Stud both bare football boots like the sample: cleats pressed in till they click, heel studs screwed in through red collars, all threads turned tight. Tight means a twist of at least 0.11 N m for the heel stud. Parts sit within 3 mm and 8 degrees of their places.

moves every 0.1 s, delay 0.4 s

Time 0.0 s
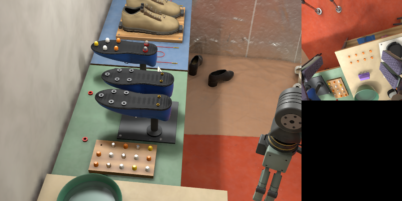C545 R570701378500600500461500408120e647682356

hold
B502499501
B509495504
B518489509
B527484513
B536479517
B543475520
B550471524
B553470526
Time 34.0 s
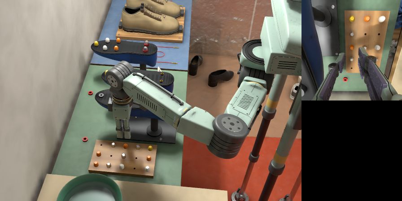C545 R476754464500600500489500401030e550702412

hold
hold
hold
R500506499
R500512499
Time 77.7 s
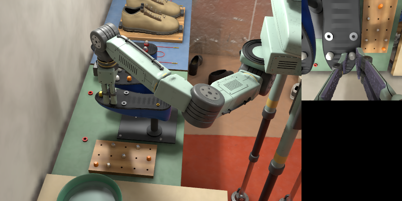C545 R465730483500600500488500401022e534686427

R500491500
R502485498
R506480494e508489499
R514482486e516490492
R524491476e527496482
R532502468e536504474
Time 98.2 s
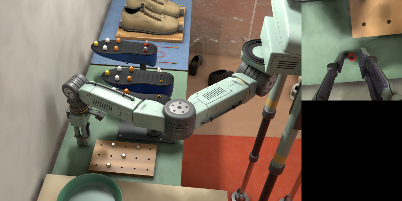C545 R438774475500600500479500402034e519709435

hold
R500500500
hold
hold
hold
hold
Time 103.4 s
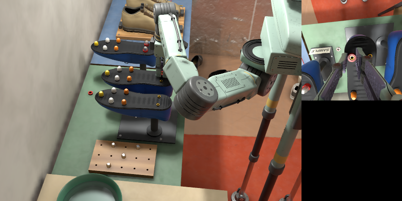C545 R510733520500600500479500402019e529684432

hold
R500497499
R500492499
R500482499500500500503
R499470498e506485503
R496465489500499500500
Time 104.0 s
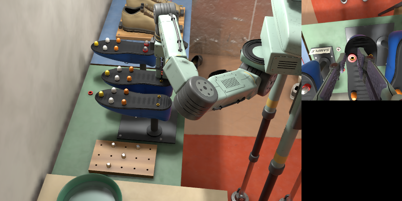C545 R510733520500600500479500402026e529684432

R491466477
R486475464500499500500
R482485455499498500500
R480494450499498500500e524510477
R480499448e532501477
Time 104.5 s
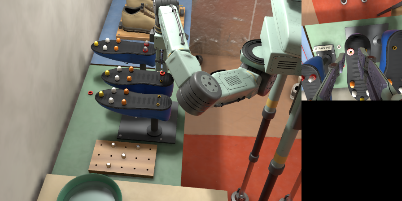C545 R510722518500600500479500402030e532680432

R480503449500499500500e531501480
R480507449499498500500e530500483
R480513449499498500500e528500486
R481518451e523507486
R483526456500499501500e516518486
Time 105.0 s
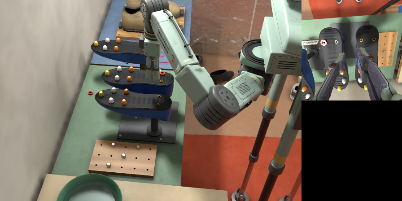C545 R500714495500600501482501402030e544683421

R485536464500498501500e514515489
R489544474e514508492
R495550486499499500500e509512493
R498555495499499500500e503520493
R499555499499498501500e500526493
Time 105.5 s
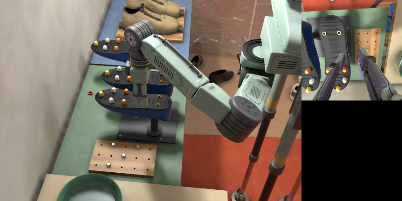C545 R490722470500600501484501401030e556687413

R500551501500498501500e500524494
R501546501e500520496
R500537500500499500500
R500523500
R500512501
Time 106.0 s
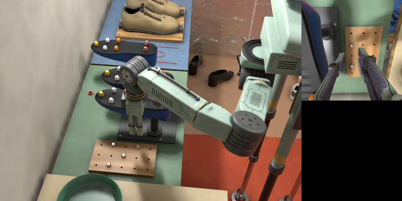C545 R487749462500600500487500401030e560696409

hold
hold
R500500500
hold
R500504500
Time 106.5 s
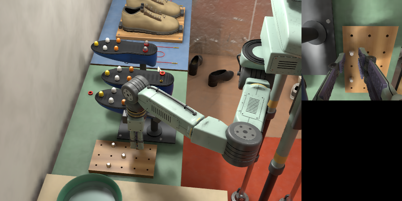C545 R487765462500600500489500401030e559704408

R500509500
R500512500
R500511500
R500508500
R500504500
R500502500
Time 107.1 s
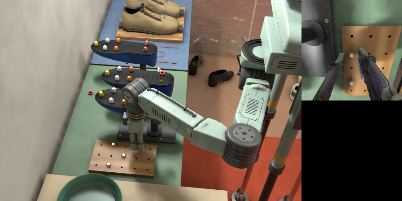C545 R487768462500600500489500401030e559705407

hold
R500500500500500500470
hold
hold
hold
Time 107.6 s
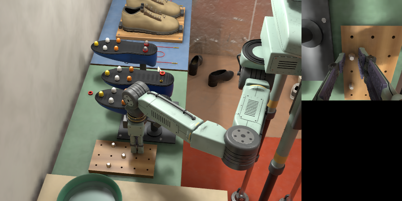C545 R487771462500600500489500401030e559707407

hold
hold
hold
hold
R500497500
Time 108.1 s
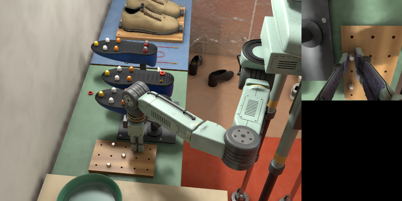C545 R487771462500600500489500401014e559707407

R500491500
R500480500500498500500
R500466500500493500500e502480502
R500454500500488500500e502472504
R500446500500485500500e502468506
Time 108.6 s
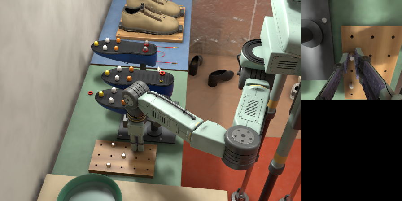C545 R487770462500600500489500401014e559707407

R500444500500483500500e502469507
R500442501500482500500e501468509
R502445506500482499500e500467511
R506449516500482499500e499467513
R510456528500482500500e496471514
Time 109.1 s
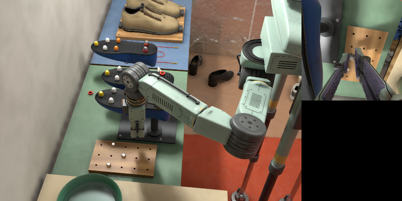C545 R487749462499600500507500400014e560696409

R514465539500482500500e489484511
R518475546500482500500e485486513
R519483550501482500500e482488514
R520489552501482499500e478492515
R520493553501482499500e472498516
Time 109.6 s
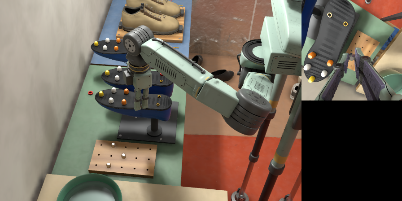C545 R490722471499600499539500408014e560679414

R521497555501482500500e467500519
R520500553501482500500e468498521
R520506550501482500500e466502523
R517513544500484500500e464511522
R512517532501487500500e471514516
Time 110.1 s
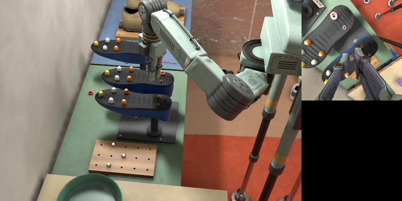C545 R501714497500600499567500425014e550674422

R506517517501491499500
R502512506501495499500
R500506501
hold
hold
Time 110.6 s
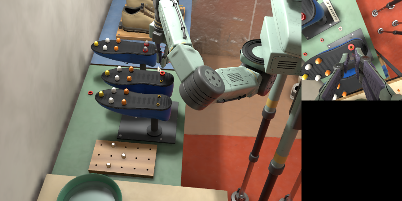C545 R509719518499600499584500445014e533676433

hold
R499508500
R499516500
R499517500
R500513500
R500509500
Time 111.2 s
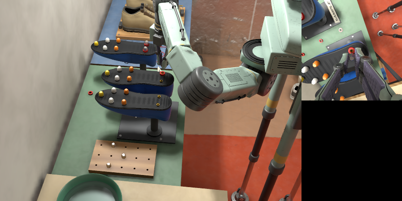C545 R510722520500600500586500449014e532677434

R500507500
R500505500
R500504500
hold
hold
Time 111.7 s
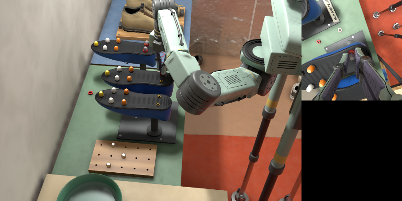C545 R510728520500600500586500449014e531680433

R499503500500522500500
R499503500500544500500
R499503500500553500500e485528501
R499503500500555500500e494513500
R499503500500555500500e498506500
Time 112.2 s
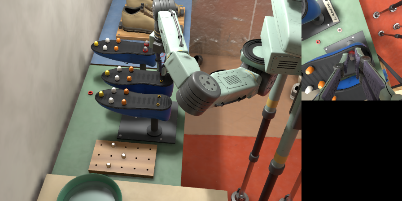C545 R510730520500600500584500446014e530680433

R499503500500556500500e500502499
R499503500500554500500e500501499
R499503501500554500500e499503499
R499503501500555500500e501499499
R499503501500555500500e500501499
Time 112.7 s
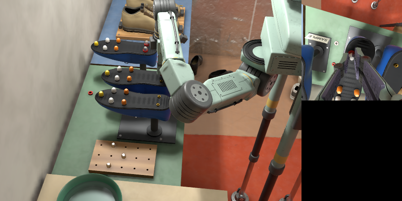C545 R510730520500600500504500400014e526689433

R499503501500554500500e499502499
R499503501500554500500e500501499
R499503501500555500500e499503500
R499503501500555500500e500501500
R499503501500556500500e499502500
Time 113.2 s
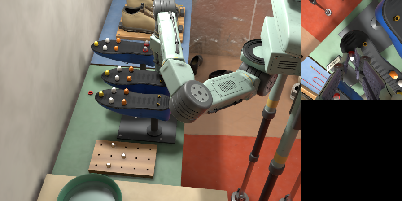C545 R510730520500600500420500441014e526689433

R499503501500556500500e499501501
R499503501500556500500e500500500
R500503501500554500500e499502500
R500503501500555500500e500500500
R500503501500555499500e499502501
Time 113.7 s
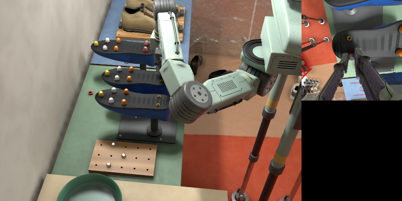C545 R510730520500600500406500535014e526689433

R500503501500555500500e499502501
R500503501500555500500e500500500
R500503501500555500500e499502500
R500503501500554500500e500500500
R500503501500555500500e497506501
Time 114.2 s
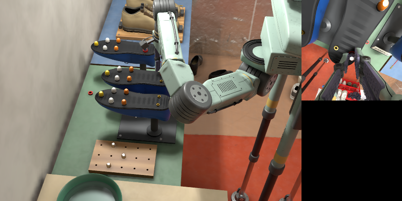C545 R510730520500600500477500597014e526689433

R500503501500553500500e496507502
R500503501500549499500e497505501
R500503500500540500500
R500503500500525500500
hold
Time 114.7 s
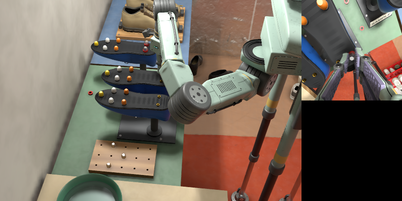C545 R510730520500600500568500573014e525690433

R500503501500502500500
hold
R500503500500501500510
R500503500500500500508
hold
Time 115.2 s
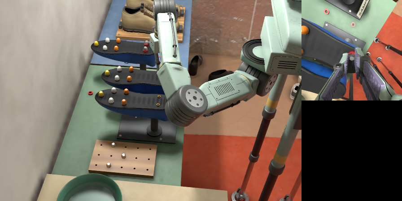C545 R510730520500600500594500534014e523694434

hold
R500499500500499500500
R499498500500493500500e504492498
R499497500500483500500
R500498500500467500500e510481498
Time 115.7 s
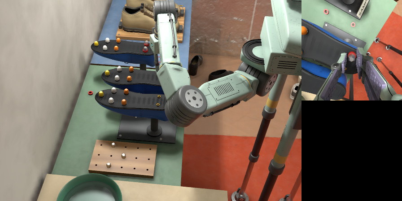C545 R510731520500600500594500534022e523694434

R501500500500453500500e514475497
R500500500500446500500e516471498
R500499500501444500500e511481499
R500500500501444500500e508489499
R500501500500445500500e502498500
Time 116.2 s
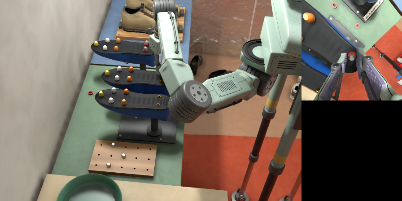C545 R510730520500600500577500564022e526689434

R500500500500445500500e498503500
R500500500500444500500e500499500
R500500500500444500500e501498500
R500500500500444500500e499503500
R500500500500444500500e500500500
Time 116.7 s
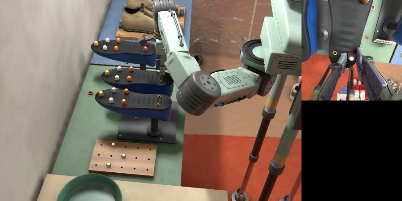C545 R510730520500600500497500600022e531680433

R500500500500445500500e500500500
R500500500500445500500e499502500
R500500500500445500500e501499500
R500500500500444500500e500499500
R500500500500444500500e498503500
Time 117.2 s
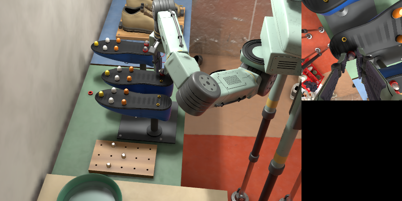C545 R510730520500600500409500541022e531681433

R500500500500444500500e500500500
R500500500500445500500e501499500
R500500500500445500500e502496500
R500500500500444500500e501498500
R500500500500444500500e498503500
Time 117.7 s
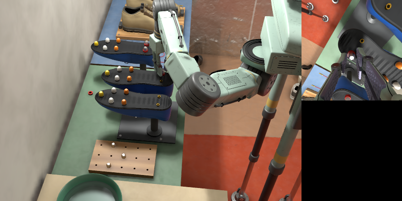C545 R510730520500600500417500444022e530681433

R500500500500444500500e500500500
R500500500500445500500e501498500
R500500500500446500500e498503500
R500500500500455500500e499502500
R500500500500467500478
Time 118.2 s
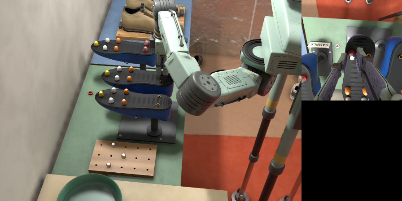C545 R510730520500600500494500400022e531680433

R500500500500480500500e503496500
R500500500500491500500e498504500
R500500500500497500500
R499500500500503500500
R499500500500523500500
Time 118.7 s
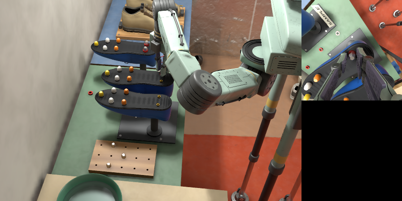C545 R510730520500600500570500429022e531679433

R499500501500544500500
R499500501500555500500e485525501
R499500501501558500500e491516501
R499500500501558500500e498506500
R499500501500558500500e502497499
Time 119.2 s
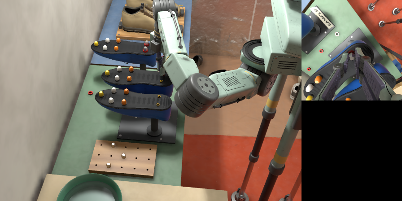C545 R510730520500600500561500421014e529682433

R499500501500558500500e500499500
R499500501501558500500e500501499
R499500501501558500500e500501499
R499500501501558500500e501499500
R499500501500558500500e501498500
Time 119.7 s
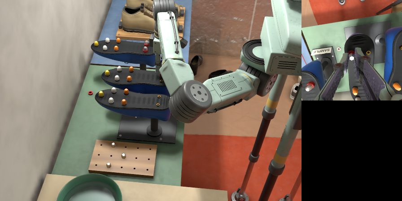C545 R510730520500600500474500403014e526689433

R499500501501558500500e501499500
R499500501501557500500e498504500
R499500501501557500500e499502500
R499500501500557500500e501497500
R499500501500557500500e500500500
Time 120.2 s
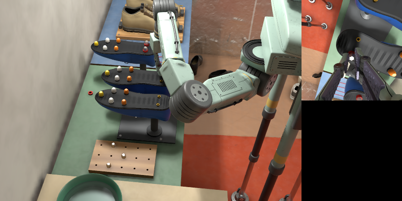C545 R510730520500600500401500485014e526689433

R499500501501558500500e501499500
R500500501501558500500e499502501
R500500501500558500500e499501500
R500500501500558500500e501497500
R500500501500558500500e500499500
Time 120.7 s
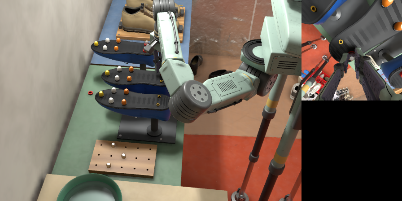C545 R510730520500600500436501576014e526689433

R500500501500557500500e499501500
R500500501501556500500e500501500
R500500501500556500500e498503501
R500500501500552500500e493512503
R500500501500542500500
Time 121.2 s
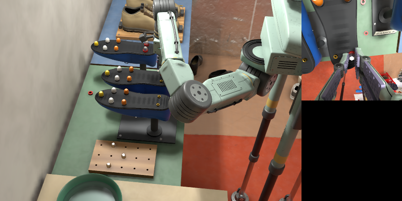C545 R510730520500600499534500594014e526689434

R500500501500524500500e493512503
R500500500501510499500
hold
R500500501500500500500
hold
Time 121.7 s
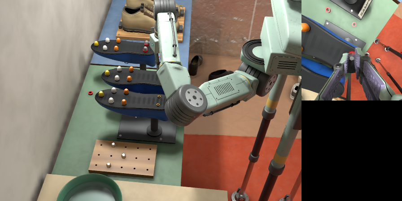C545 R510730520500600499592501539014e523693434

R500500501500499500510
R500500500500499500508
R500500500500500500500
hold
R500500500500496500500
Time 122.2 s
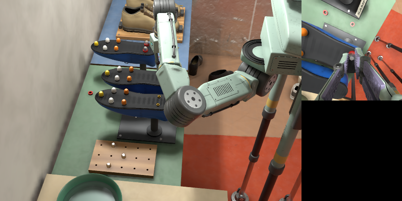C545 R510730520500600500595500530014e523695435

R500500500500477500500e507487497
R500500500500456500500e514475495
R500500499500445500500
R500500499500442500500e518470497
R500500500500442500500e513478498
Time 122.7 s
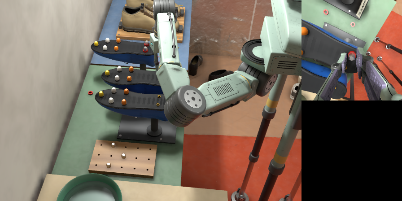C545 R510730520500600500593500536022e523695435

R500500500500443500500e508487499
R500500500501443500500e502498499
R499500500500442501500e499502499
R500500500500443500500e501498500
R500500500500443500500e501499500
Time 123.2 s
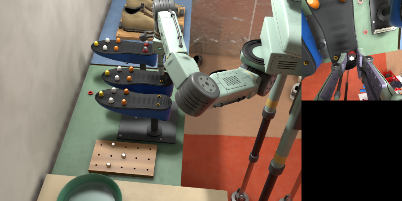C545 R510730520500600499531501595022e530681433

R500500500500444500500e499502500
R500500500500443500500e501499500
R500500500500443500500e501498500
R500500500500442500500e499502500
R500500500500442500500e498503500
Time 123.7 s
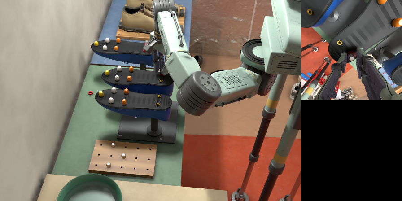C545 R510730520500600500426500567022e531680433

R500500500500443500500e499501500
R500500500500444500500e500500500
R500500500500443500500e501499500
R500500500500443500500e501499500
R500500500500442500500e500499500
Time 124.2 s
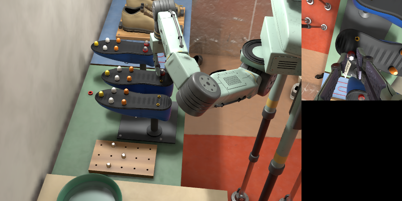C545 R510730520500600500405500470022e531681433

R500500500500442500500e500499500
R500500500500444500500e500500500
R500500500500443500500e498504500
R500500500500445500500e501498500
R500500500500454500500e500500500
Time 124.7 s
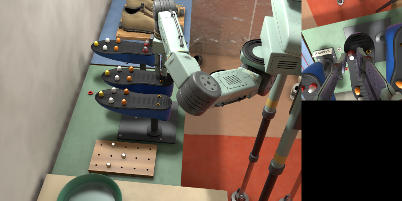C545 R510730520500600500478500402022e531680433

R500500500500466500478e499501500
R500500500500480500500
R500500500500491500500
hold
R500500500500504500500
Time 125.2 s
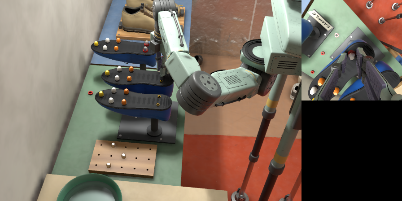C545 R510730520500600500565500424022e531680433

R500500501500523500500
R500500501500544500500
R500500501501555500500e485529501
R500500500501556500500e493516500
R500500500500556500500e497507500
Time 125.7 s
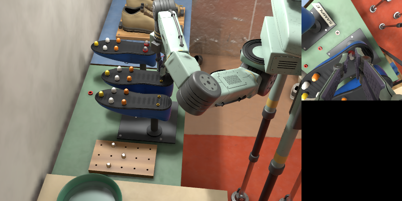C545 R510730520500600500571500429014e531680433

R500500500500557500500e499502500
R500500500500557500500e502496500
R500500500500557500500e501498500
R500500500500557500500e500501500
R500500500500557500500e500500500
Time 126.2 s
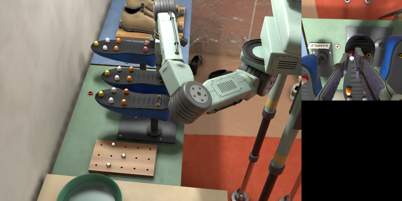C545 R510730520500600500481500402014e526689433

R500500500500556500500e500500500
R500500500500557500500e501498500
R500500500500556500500e501498500
R499500500500557500500e498503501
R499500500500556500500e499501501
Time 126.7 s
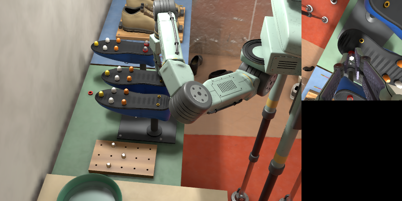C545 R510730520500600500410500457014e526689433

R499500500500557500500e499502500
R499500500500557500500e500499501
R499500500500557500500e502496500
R499500500500557500500e500499500
R499500500500557500500e499501501
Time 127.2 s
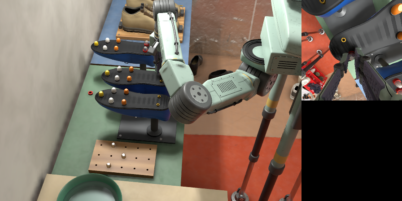C545 R510730520500600500416500555014e526690433

R499500500500556500500e500500500
R499500500500557500500e498503501
R499500501500557500500e499500500
R499500501500556500500e496506501
R499500501500550500500e492515501
